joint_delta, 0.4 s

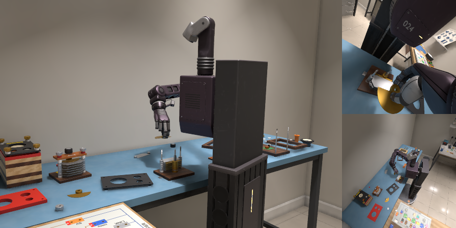R joints 88 37 -92 129 118 -68 -61, 266 -20 158, 0 1 -100, -83 55 0, 18, tips 13 22 104, 20 52 106, 5 53 105, -8 34 50, -17 32 47. Torso joints 646. Base. Camera -600 1010 455, 62 -77 -15, -78 -63 1

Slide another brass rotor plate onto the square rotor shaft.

R502498500506498503509485t501512497i499494498m500495498r500500500l501500500 B489502500
